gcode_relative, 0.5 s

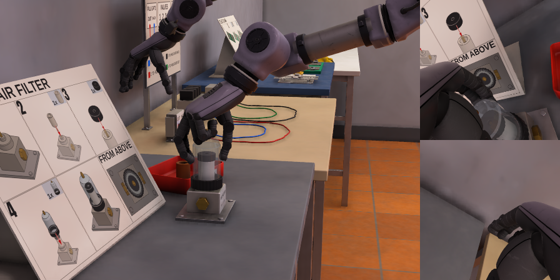R 621 45 173, 0 0 -100, 100 0 0, 96, tips 15 -12 123, 26 105 124, 5 106 125, -16 106 122, -40 102 103. L 354 356 110, -1 0 -100, -89 -46 1, 45, tips 16 -16 124, 23 -76 126, 5 -77 126, -12 -41 57, -27 -39 52. Base. Camera -59 1464 410, 33 -91 -23, -94 -34 0

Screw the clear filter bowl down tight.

T2 G91 G1 X-1.0 Y-0.4 Z-0.6 A-0.1 B0.0 C-51.9 S29.2
T2 M100 (thumb) 0.8 -16.1 -3.9
T2 M100 (index) -0.5 7.2 -1.5
T2 M100 (middle) 0.0 7.0 -2.3
T2 M100 (ring) -0.1 -1.5 -0.2
T2 M100 (little) -0.2 -0.9 -0.8
